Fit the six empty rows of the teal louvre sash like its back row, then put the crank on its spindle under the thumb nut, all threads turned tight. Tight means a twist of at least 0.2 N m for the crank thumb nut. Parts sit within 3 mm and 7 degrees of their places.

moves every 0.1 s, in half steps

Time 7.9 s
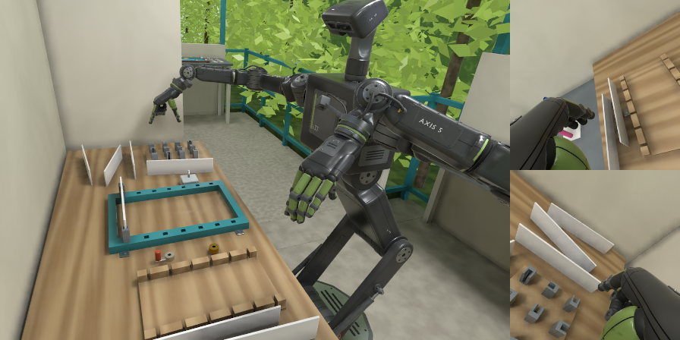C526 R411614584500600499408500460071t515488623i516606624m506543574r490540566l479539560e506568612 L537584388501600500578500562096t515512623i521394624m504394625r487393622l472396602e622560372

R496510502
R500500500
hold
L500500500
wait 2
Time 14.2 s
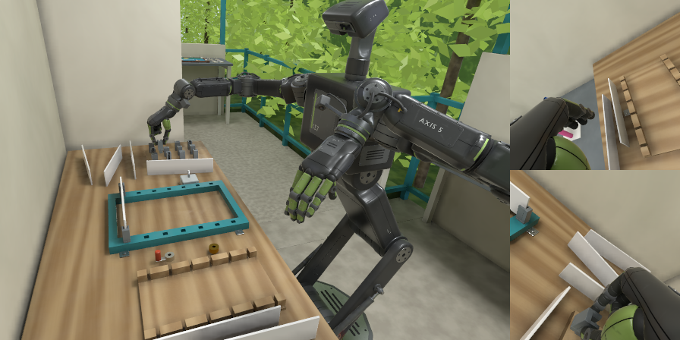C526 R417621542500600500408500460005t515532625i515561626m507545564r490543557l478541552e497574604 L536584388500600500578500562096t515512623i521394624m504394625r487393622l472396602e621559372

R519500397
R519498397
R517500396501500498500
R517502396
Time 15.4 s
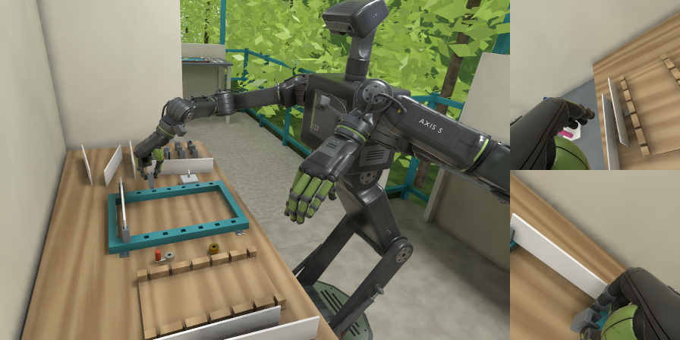C526 R429622474500600500408501460005t515532625i515561626m507545564r490543557l478541552e476583557 L536584388501600500578500562096t515512623i521394624m504394625r487393622l472396602e621559372

R519500397500500500500e493494403
R518498399e498488402
R518498399e507490401
R519500400
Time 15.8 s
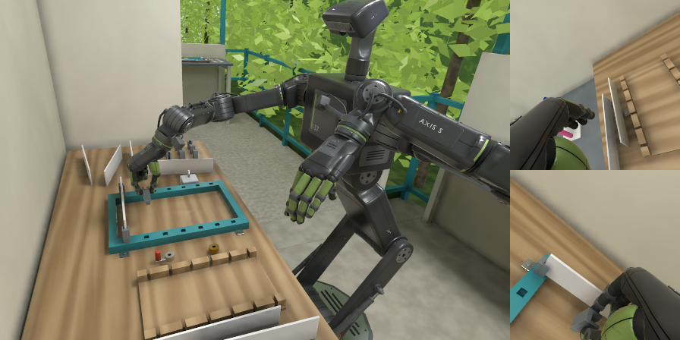C526 R433622451501600501408501460005t515532625i515561626m507545564r490543557l478541552e476582535 L536584388500600500578500562096t515512623i521394624m504394625r487393622l472396602e621559372

R518506406
R515510416
R511516437
R508520460
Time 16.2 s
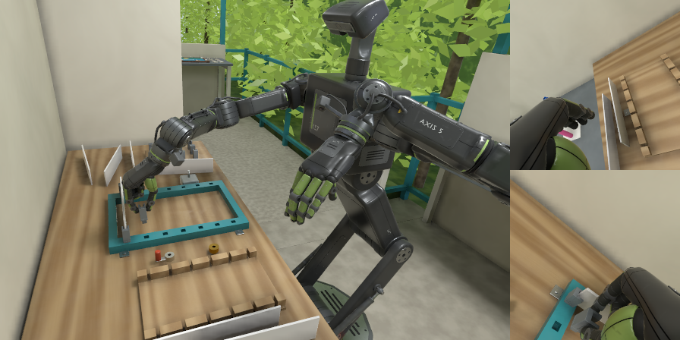C526 R437624432501600501408501460005t515532625i515561626m507545564r490543557l478541552e481581517 L537584388500600500578500562096t515512623i521394624m504394625r487393622l472396602e621559372

R503520481
R502518494
hold
hold
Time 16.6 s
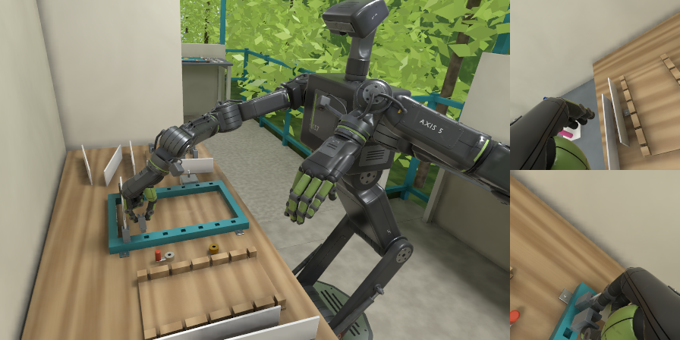C526 R437628429500600501408501460005t515532625i515561626m507545564r490543557l478541552e483582513 L536584388500600500578500562096t515512623i521394624m504394625r487393622l472396602e621560372

hold
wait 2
R501498506
hold
hold
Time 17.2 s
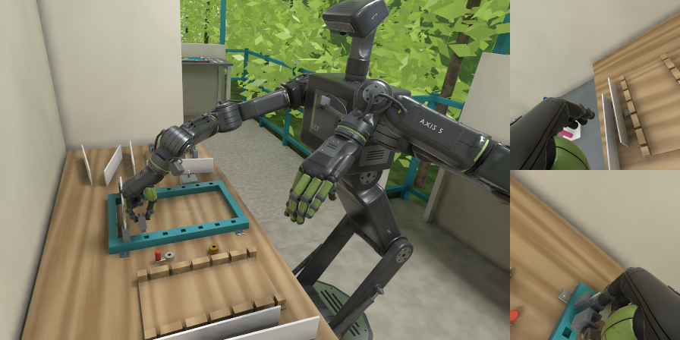C526 R437628429500600501408501460005t515532625i515561626m507545564r490543557l478541552e483582514 L537584388500600500578500562096t515512623i521394624m504394625r487393622l472396602e621560372

hold
R502504504
R506508506498502503500
R507514507495502504500
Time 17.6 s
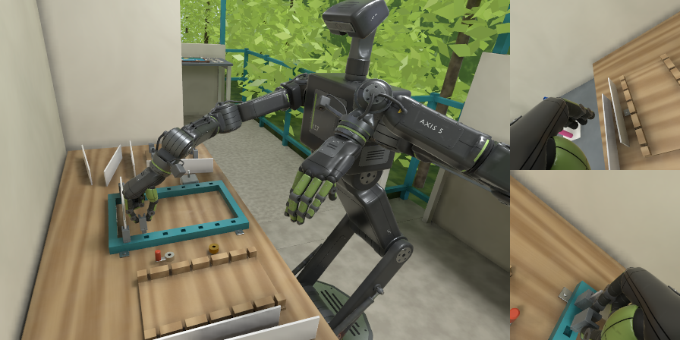C526 R437629430499600499408499461005t515532625i515561626m507545564r490543557l478541552e483583515 L537584388500600500578500562096t515512623i521394624m504394625r487393622l472396602e621560372

R510516507495500504500
R508514506
R504510505
hold
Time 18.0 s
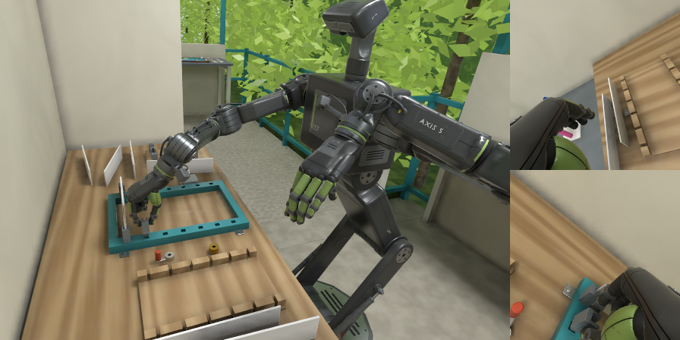C526 R438632431498600498408497461005t515532625i515561626m507545564r490543557l478541552e482586517 L537584388500600500578500562096t515512623i521394624m504394625r487393622l472396602e621560372

hold
hold
R502502501499500502500
R502508501
R502518501
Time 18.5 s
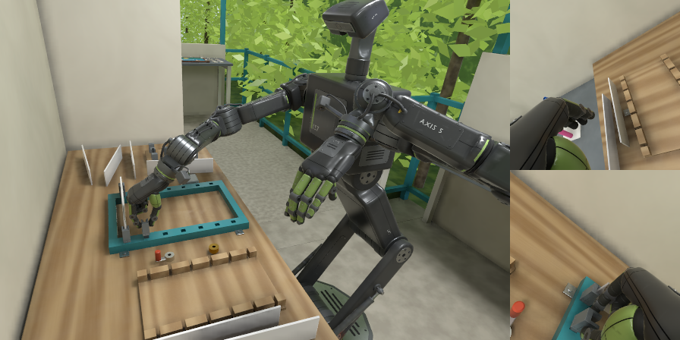C526 R438634430497600497408496461005t515532625i515561626m507545564r490543557l478541552e483587517 L537584388500600500578500562096t515512623i521394624m504394625r487393622l472396602e621560372

R502522501e503506502
R501516503e501502503
R501504503497500501500
hold
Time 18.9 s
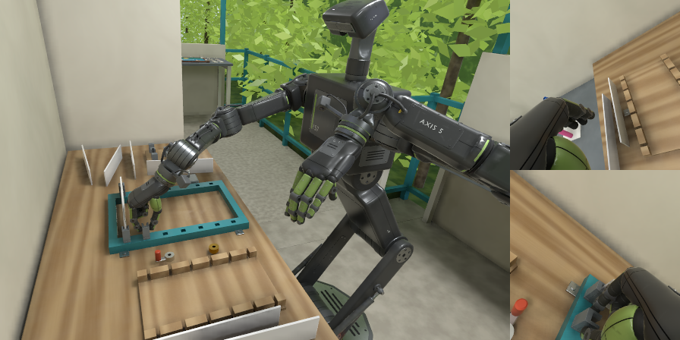C526 R439636430497600496408496460005t515532625i515561626m507545564r490543557l478541552e483587518 L537584388500600500578500562096t515512623i521394624m504394625r487393622l472396602e621560372

R501502503500500500500
Rt500506498i501494498
Rt500502500i500498500
Rt500499500i500501500
Rt500497500i500503500
Rt500495500i499505500
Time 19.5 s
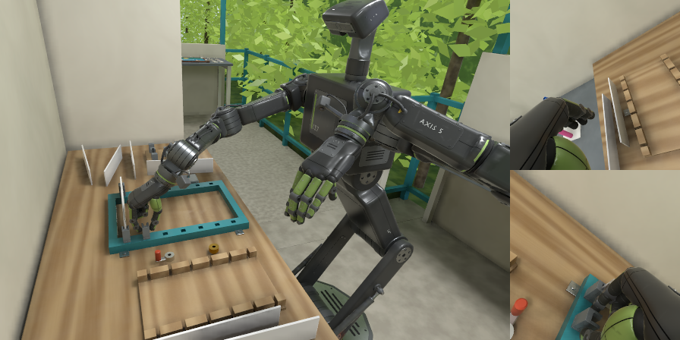C526 R439637430497600497408496460008t515530625i515563626m507545564r490543557l478541552e483588518 L537584388500600500578500562096t515512623i521394624m504394625r487393622l472396602e621560372

Rt500493500i499507500m500501503r500500503l500500502
Rt500496500i499505500m500501504r500500504l500499503
Ri500502500m500500505r500500504
Rr500498506l501497504
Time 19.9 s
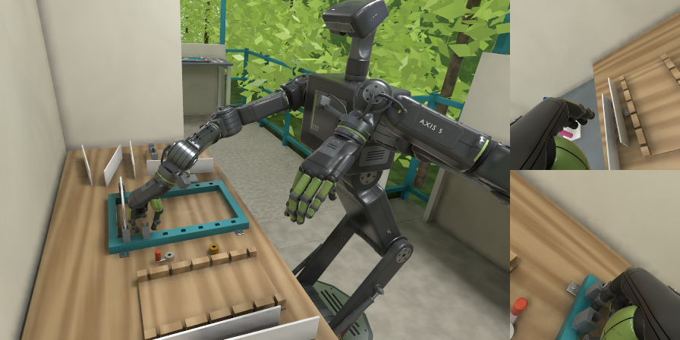C526 R439637430497600497408496460016t515525625i515569626m507545568r490542561l478540555e483588518 L537584388500600500578500562096t515512623i521394624m504394625r487393622l472396602e621560372

Rm499497505r500498504l501498503
R501496503m499498504r500498503l501499503
R501492503m500499504r500500502
R501484503l500500501
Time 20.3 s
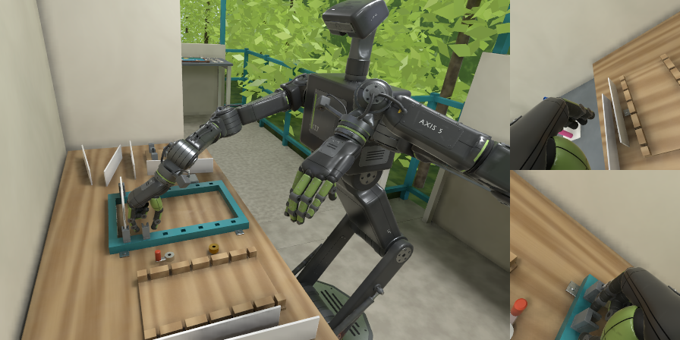C526 R439636430497600497408496460015t515525625i515569626m506543573r490540565l479539558e483587518 L537584388500600500578500562096t515512623i521394624m504394625r487393622l472396602e621560372

R501470503r500500501l500500501
R500456507500502500500
R497450522500506500500l500501501
R494454542500512500500
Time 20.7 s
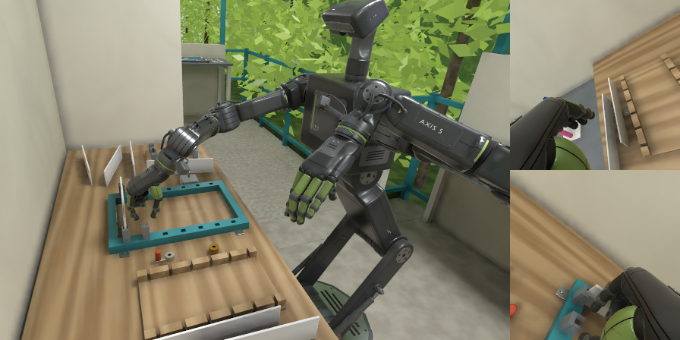C526 R438627433497600497407496464015t515525625i515568626m507543574r490540566l479539559e481584519 L537584388500600500578500562096t515512623i521394624m504394625r487393622l472396602e621560372

R491466567501520498500
R488476586501528498500e480494561
R486488599501532498500e482496570
R485496608501534498500
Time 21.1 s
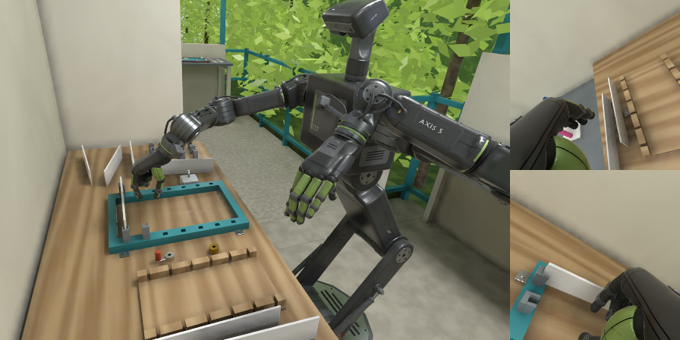C526 R435623452497600498401496484015t515525625i515568626m507543574r490540566l478539559e477583532 L537584388500600500578500562096t515512623i521394624m504394625r487393622l472396602e621560372

R486500611501536498500
R486500611501536498500
R486500611501536498500
R484498610501536498500e502502569
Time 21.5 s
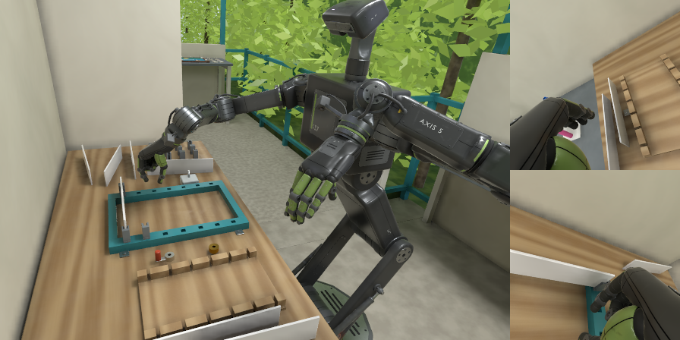C526 R431623476497600498401497511015t515525625i515568626m507543574r490540566l478539559e476585548 L537584388500600500578500562096t515512623i521394624m504394625r487393622l472396602e621560372

R484500610503536499500e502496564
R484500610503536499500e505494564
R487498609501534498500
R485496608501534498500
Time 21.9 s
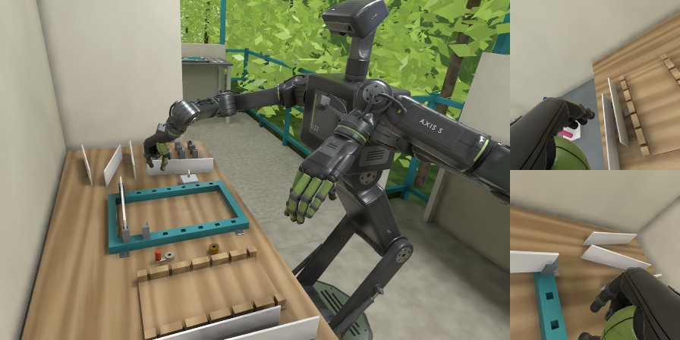C526 R427623500497600499407498537015t515525625i515568626m507543574r490540566l478539559e477585563 L537584388500600500578500562096t515512623i521394624m504394625r487393622l472396602e621560372

R484498610501536498500
R484500610501536498500
R484500610501536498500
R485498608499536497500e518488553
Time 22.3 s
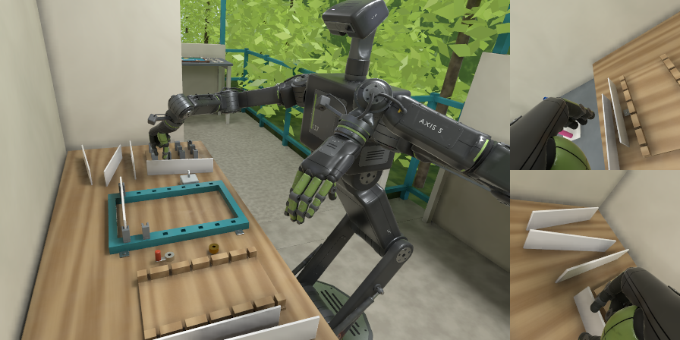C526 R423623524499600500421499561015t515525625i515568626m507543574r490540566l478539559e481584575 L537584388500600500578500562096t515512623i521394624m504394625r487393622l472396602e621560372

R485498608498536499500
R484496610500534500500
R485498608501534498500
R485500608501536498500
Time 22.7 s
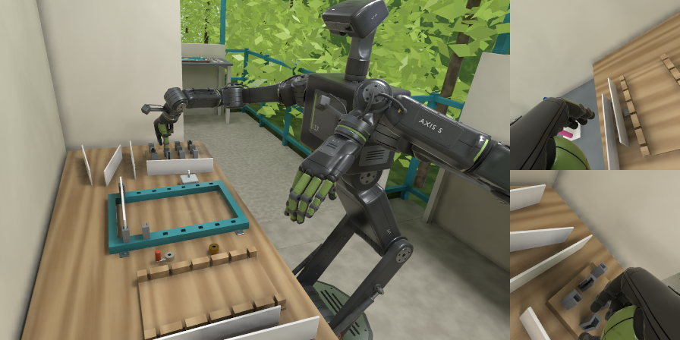C526 R419623548500600500440500580015t515525625i515568626m507543574r490540566l478539559e485582585 L537584388500600500578500562096t515512623i521394624m504394625r487393622l472396602e621560372

R487504602500534500500
R486508592500530500500
R490516573500524500500e509496516
R493522550502516501500e507496512
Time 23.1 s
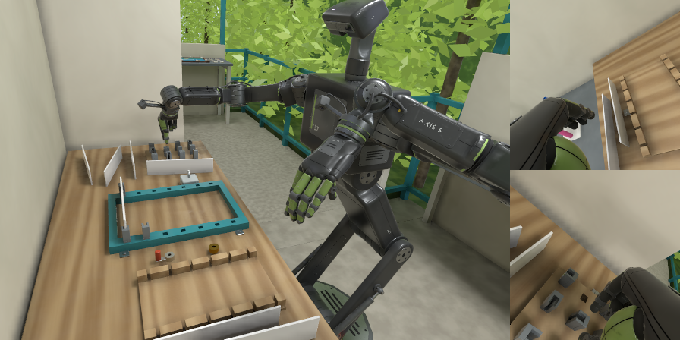C526 R416626566500600499458501591015t515525625i515568626m507543574r490540566l478539559e488581591 L537584388500600500578500562096t515512623i521394624m504394625r487393622l472396602e621560372

R497522527502508501500
R501516510
R502508501
R502502501
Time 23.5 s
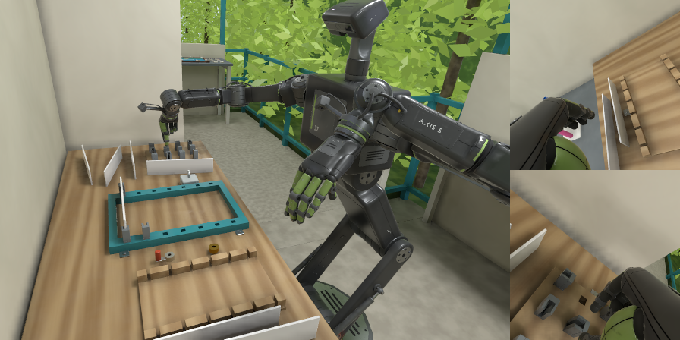C526 R415629568500600500460500592015t515525625i515568626m507543574r490540566l478539559e488581591 L537584388500600500578500562096t515512623i521394624m504394625r487393622l472396602e621560372

hold
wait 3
R501500498
R501500496
hold
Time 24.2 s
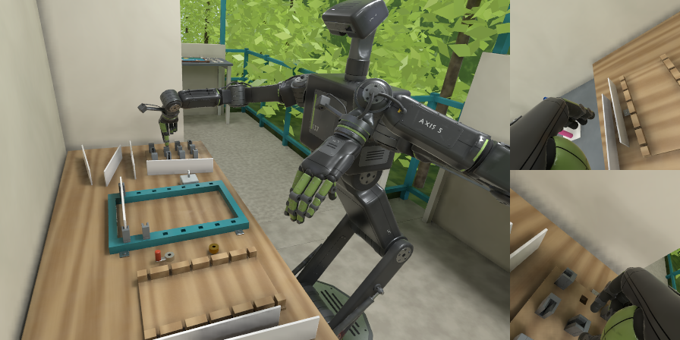C526 R415629568500600500460500591015t515525625i515568626m507543574r490540566l478539559e488582591 L537584388500600500578500562096t515512623i521394624m504394625r487393622l472396602e621560372

R502498501500502500500
R502498501
hold
R502504501
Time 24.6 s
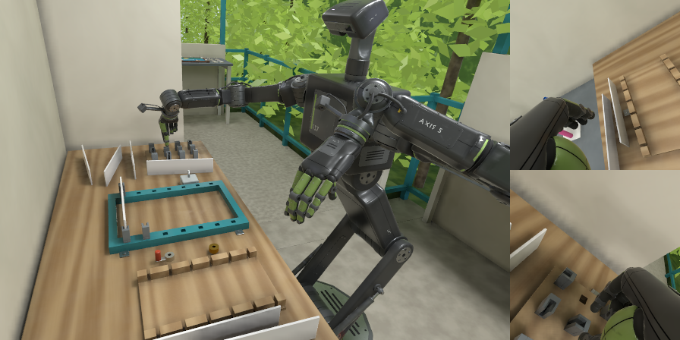C526 R415629568500600500460500592015t515525625i515568626m507543574r490540566l478539559e488582591 L536584388500600500578500562096t515512623i521394624m504394625r487393622l472396602e621560372

R503510507
R503520509
R503532507
R502534504
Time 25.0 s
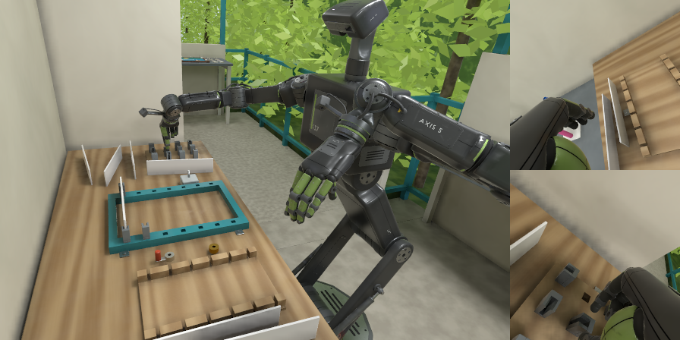C526 R416635569500600500460500592015t515525625i515568626m507543574r490540566l478539559e489583592 L537584388500600500578500562096t515512623i521394624m504394625r487393622l472396602e621560372

R501528503
R502516501
hold
R500500500
hold
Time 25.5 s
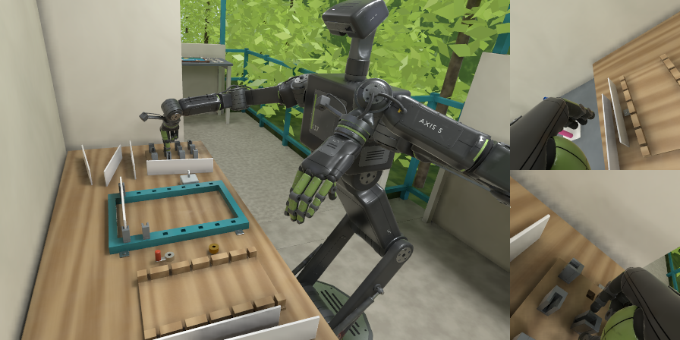C526 R416638569500600500460500592015t515525625i515568626m507543574r490540566l478539559e489585591 L537584388500600500578500562096t515512623i521394624m504394625r487393622l472396602e621560372

hold
Rt500506500i500493500
hold
Rt500506500i501492500
Rt500506500i501492500
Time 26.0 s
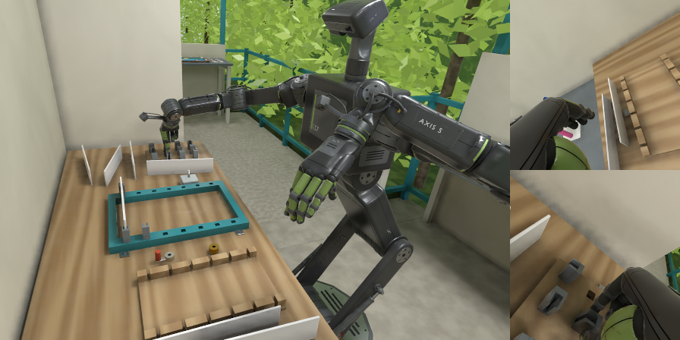C526 R416638569500600500460500592007t515530625i515562626m507543574r490540566l478539559e489585591 L537584388500600500578500562096t515512623i521394624m504394625r487393622l472396602e621560372

Rt500501500
Rt501505498i501494498r500500499
Rt501509497i501492496m500500497r500500497l501500497
hold
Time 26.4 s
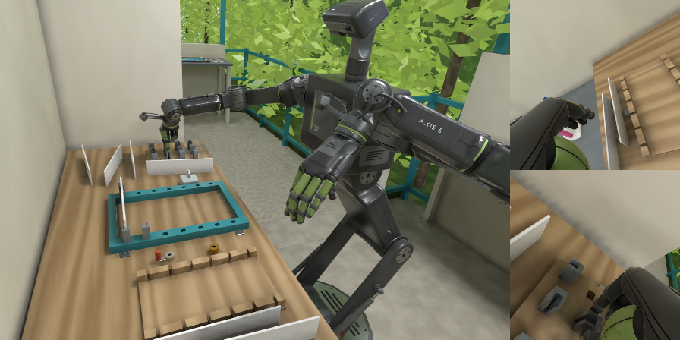C526 R416638569500600500460500592005t515530625i516559626m507543573r490540565l479539559e489585591 L537584388500600500578500562096t515512623i521394624m504394625r487393622l472396602e621560372

R502496501t501511497i501491497m500500497r500500497
R503490499t501510498m500500497r500500497l500500498
R503474499m500500497l500500498
R500456500m500500497r500500497l500500498
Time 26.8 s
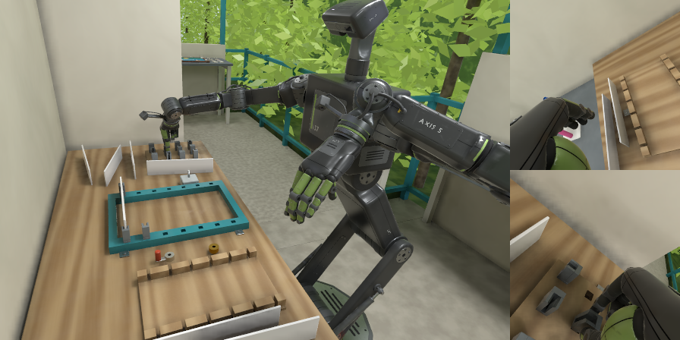C526 R416636569500600500460500592005t515531625i516560626m507543569r490540561l479539556e489584592 L536584388500600500578500562096t515512623i521394624m504394625r487393622l472396602e621560372

R499442497m500500497r500500497l500501498
R502436489500494500500
R501442477500486500500m500500497r500501498l500501498
R500456461500480500500
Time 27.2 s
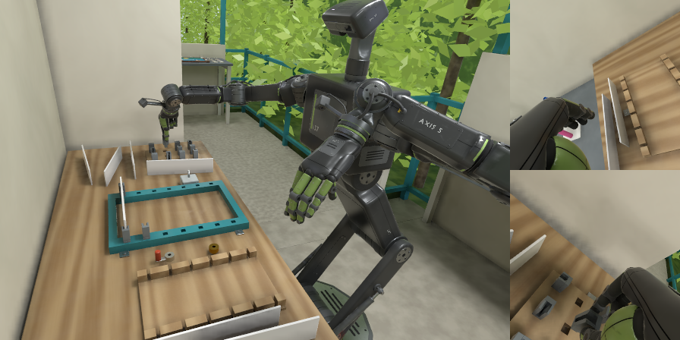C526 R416623567500600500456500590005t515531625i516560626m507544566r490540559l479540553e488580592 L537584388500600500578500562096t515512623i521394624m504394625r487393622l472396602e621560372

R500474447500472500500
R498490438500466500500m500501499r499501499l500501499e492494490
R499498434498462499500e492496490
R498500431498462499500e492500487
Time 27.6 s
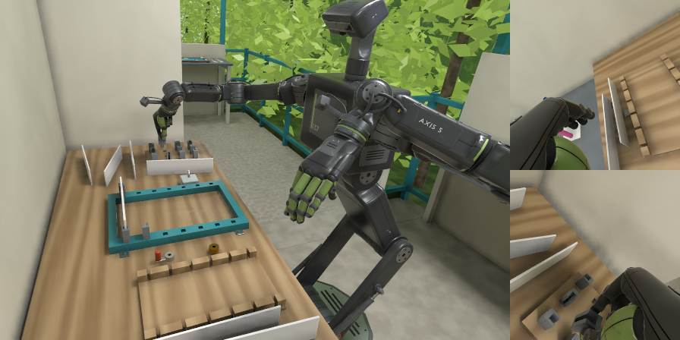C526 R415619554500600500436500576005t515531625i516560626m507544564r490542557l478541552e487579590 L536584388500600500578500562096t515512623i521394624m504394625r487393622l472396602e621560372

R498500431500462500500
R499498434500462500500
R499500434500462500500
R500500432500462500500
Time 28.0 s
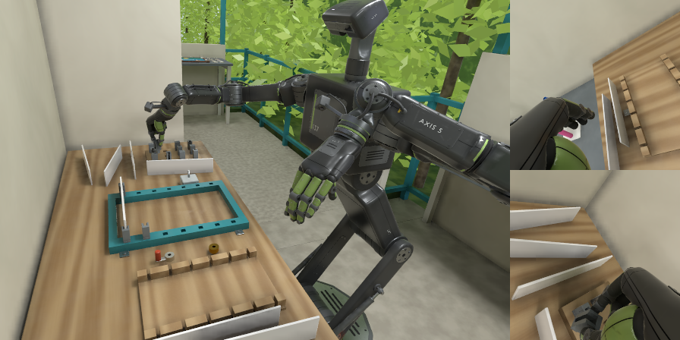C526 R415619539501600500416500555005t515531625i516560626m507545564r490542557l478542552e484580586 L537584388500600500578500562096t515512623i521394624m504394625r487393622l472396602e621560372

R500500432498462499500
R498500431497462501500
R497498433499464502500
R499498434500464500500
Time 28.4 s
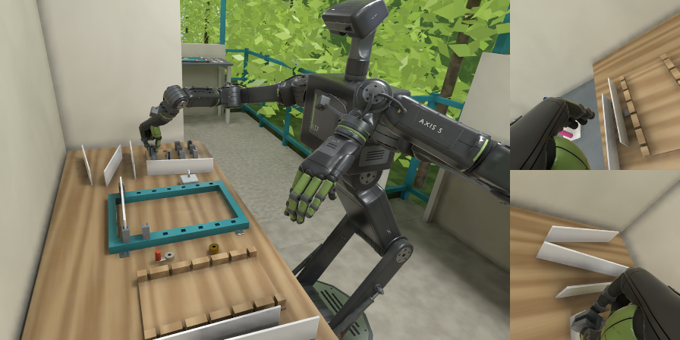C526 R415620523501600500404500529005t515531625i516560626m507545564r490542557l478542552e482581581 L536584388500600500578500562096t515512623i521394624m504394625r487393622l472396602e621560372

R499498434498462499500e488496475
R497500433497462501500e490498476
R497500433499462502500e489500473
R500500432500462500500
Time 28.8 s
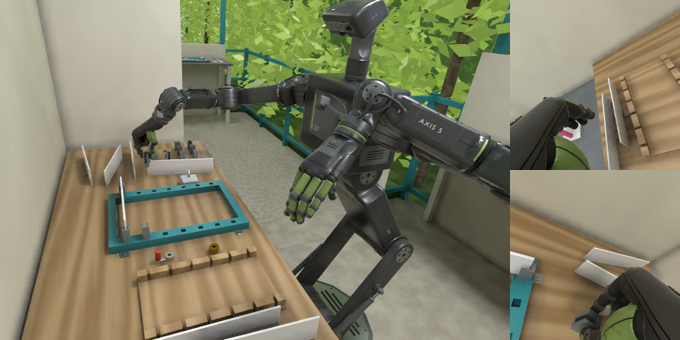C526 R414620508501600501400501500005t515531625i516560626m507545564r490542557l478542552e479581575 L537584388501600500578500562096t515512623i521394624m504394625r487393622l472396602e621560372

R499498434500462500500
R499498434497462501500
R500506440497466501500
R500516447499470502500
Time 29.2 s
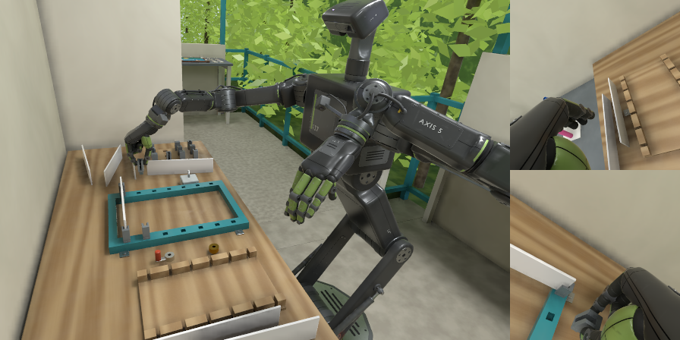C526 R414620494501600501404501472005t515531625i516560626m507545564r490542557l478542552e477582567 L536584388500600500578500562096t515512623i521394624m504394625r487393622l472396602e621560372

R499528458500478500500
R501536474500486500500
R502534487499492502500
R499526497
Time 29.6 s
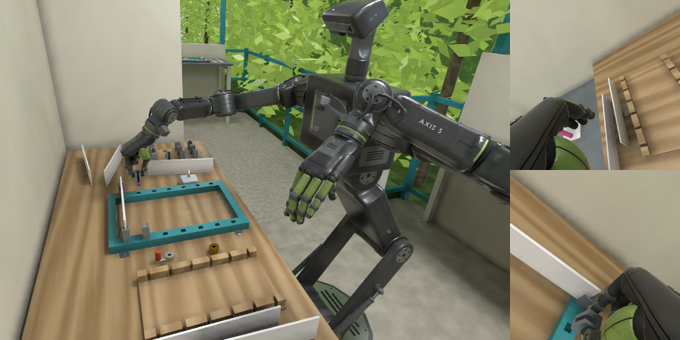C526 R414627487500600501408501460005t515531625i516560626m507545564r490542557l478542552e477585563 L536584388500600500578500562096t515512623i521394624m504394625r487393622l472396602e621560372

R502516501
R502508501
hold
hold
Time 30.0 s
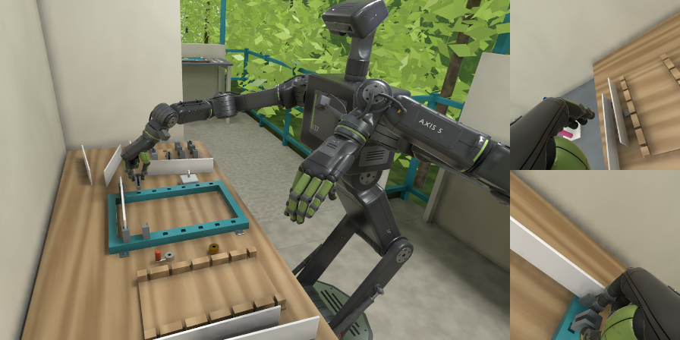C526 R414630487500600501408500460005t515531625i516560626m507545564r490542557l478542552e477586563 L536584388500600500578500562096t515512623i521394624m504394625r487393622l472396602e621560372

hold
hold
hold
R501496503
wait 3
R501504503
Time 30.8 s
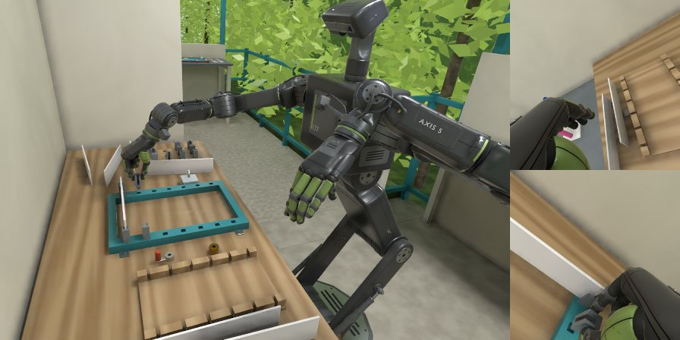C526 R414629487500600501408500460005t515531625i516560626m507545564r490542557l478542552e477586563 L536584388500600500578500562096t515512623i521394624m504394625r487393622l472396602e621560372

R501510503
R499512502503502499500
R499510502
hold
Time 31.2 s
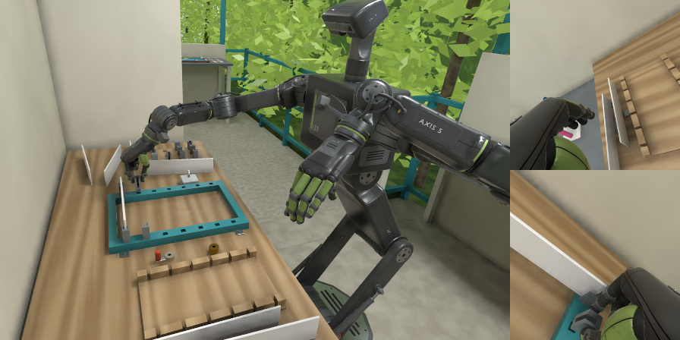C526 R413632487500600502408501461005t515531625i516560626m507545564r490542557l478542552e477587562 L536584388500600500578500562096t515512623i521394624m504394625r487393622l472396602e621560372

R502502501
hold
hold
R502506501
R502514501500502500500
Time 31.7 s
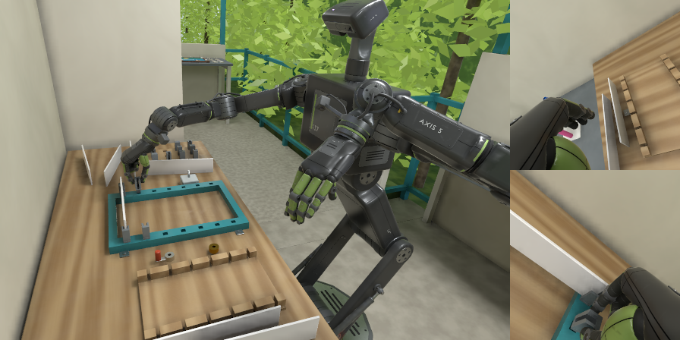C526 R413633487500600502408501461005t515531625i516560626m507545564r490542557l478542552e478587562 L536584388500600500578500562096t515512623i521394624m504394625r487393622l472396602e621560372

R502522501e501502498
R502524501
R501514503
R502504501
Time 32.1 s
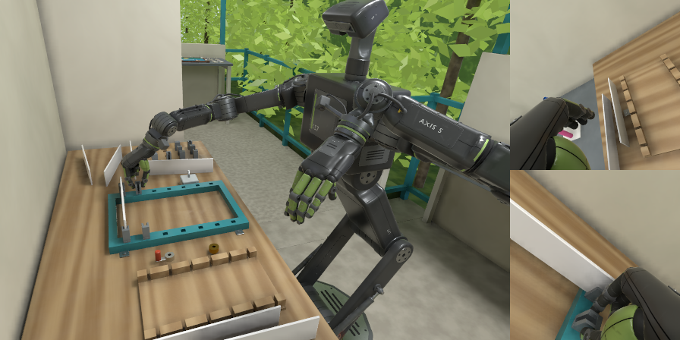C526 R413637487500600502408501462005t515531625i516560626m507545564r490542557l478542552e478588562 L537584388500600500578500562096t515512623i521394624m504394625r487393622l472396602e621560372

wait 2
Rt501505499i501495499
Rt500501500i500500501
Rt500498500i500502500
Rt500496500i499504500
Rt500492500i499508499m500500502r500500502l500500501
Rt500494499m500498504r501498503l501498503
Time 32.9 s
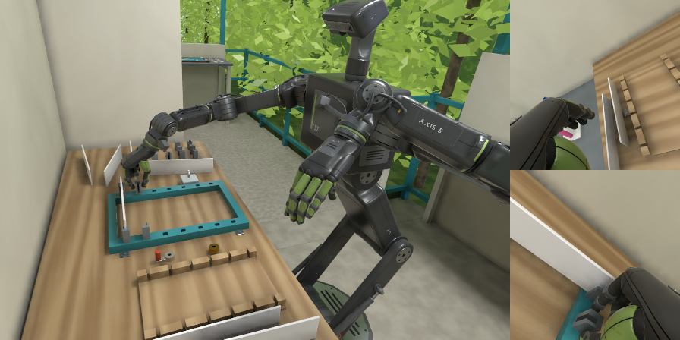C526 R413637487501600502408501462012t515527625i515564626m507545565r490542557l478542552e478588561 L536584388501600500578500562096t515512623i521394624m504394625r487393622l472396602e621560372

Rt500498499i500504499m500498505r500499506l500499503
Rm499498505l501498505
Rr500500504
Rt500501500l501499504
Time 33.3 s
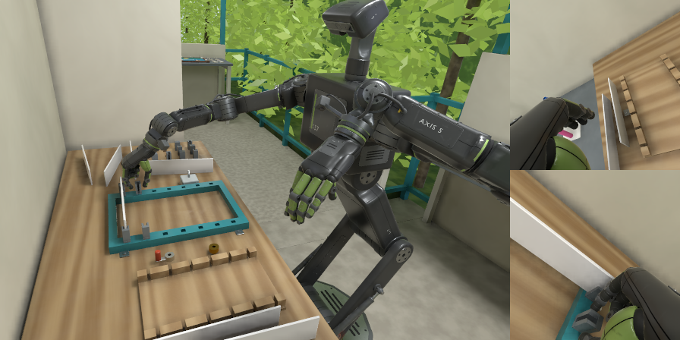C526 R413637487501600502408501462015t515525624i515568625m506542570r490540563l479539557e478588561 L536584388500600500578500562096t515512623i521394624m504394625r487393622l472396602e621560372

R502496501m500500502r500500502l500500502
R502490501r500500502
R501478503l500500501
R501462503i500499500m500501501
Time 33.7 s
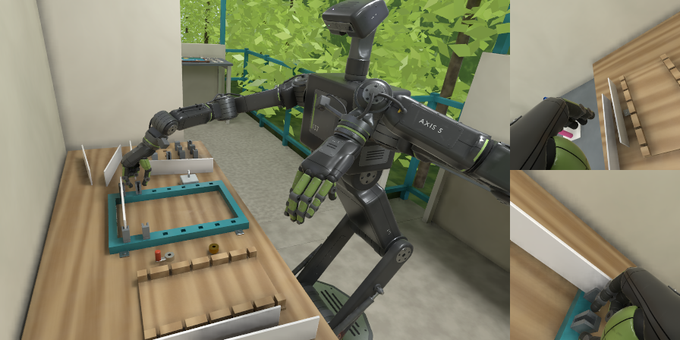C526 R413635487500600502408501462014t515526624i515569625m506542572r490540566l478539559e478587562 L536584388500600500578500562096t515512623i521394624m504394625r487393622l472396602e621560372

R499454512m500501501
R498450528m500501501
R495456550m500501501
R492470572m500501501
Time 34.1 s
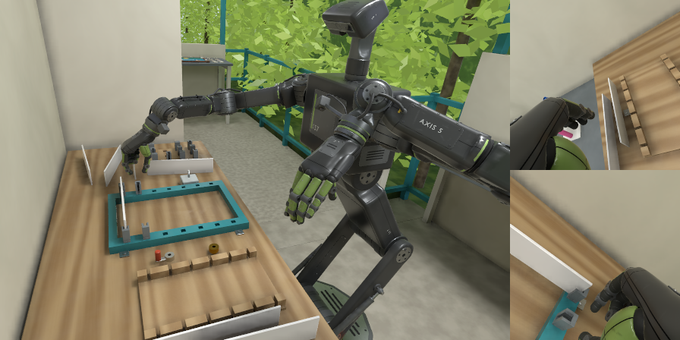C526 R413625493500600502407501462014t515526624i515568625m506543573r490540566l479539560e478583567 L536584388500600500578500562096t515512623i521394624m504394625r487393622l472396602e621560372

R492482591m500501501
R491492603497498501500
R489496606e529486575
R488498608
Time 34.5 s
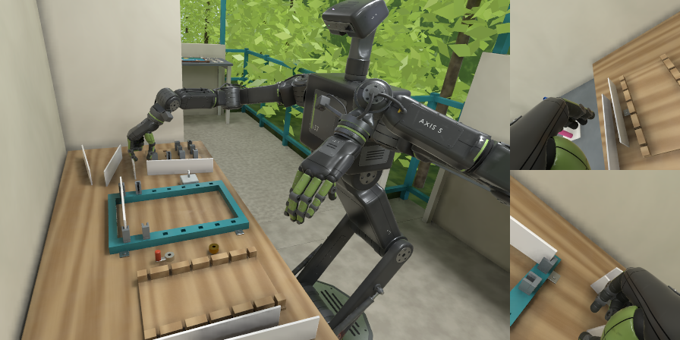C526 R410623514500600501408500461015t515526624i515568625m506543574r490540566l479539560e483581582 L536584388500600500578500562096t515512623i521394624m504394625r487393622l472396602e621560372

R488498608
R490498609
R490498609
R488498608
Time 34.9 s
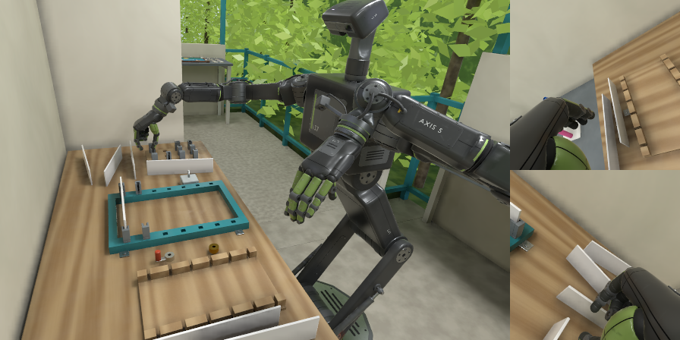C526 R407623538500600501408501461015t515526624i515568625m506543574r490540566l479539560e490578595 L537584388500600500578500562096t515512623i521394624m504394625r487393622l472396602e621560372

R487500605499498502500
R490506597
R491512581
R494520559
